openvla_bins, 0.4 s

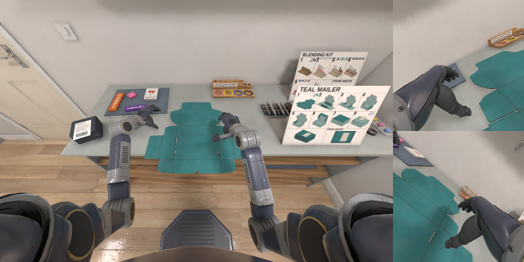R 137 -17 684, -5 29 96, -14 -95 28, 92, tips 15 -7 124, 21 100 126, 4 100 125, -12 101 122, -28 100 105. L -220 -70 738, 31 24 92, -1 97 -25, 88, tips 15 5 124, 21 -98 125, 4 -98 125, -12 -99 122, -28 -99 105. Base. Head 0 52. Camera 607, 0 -61 -79

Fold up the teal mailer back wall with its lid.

74 165 106 112 128 126 255 128 126 128 128 130 128 128 130 128 128 131 128 128 130 127 123 119 134 113 167 101 245 128 130 128 128 126 128 128 126 128 128 126 128 128 126 127 128 128 128 128 128
